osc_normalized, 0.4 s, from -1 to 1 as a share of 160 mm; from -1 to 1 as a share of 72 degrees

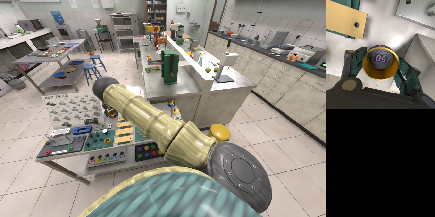R 984 -154 31, -1 -1 -100, 50 87 -1, 79. Base. Head -41 44. Camera 113 -54 802, 55 -47 -69, -65 -76 0

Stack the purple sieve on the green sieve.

[-0.001, 0.000, 0.099, 0.000, 0.000, 0.000, -0.23, 0.000, 0.000, 0.000, 0.000, 0.000]
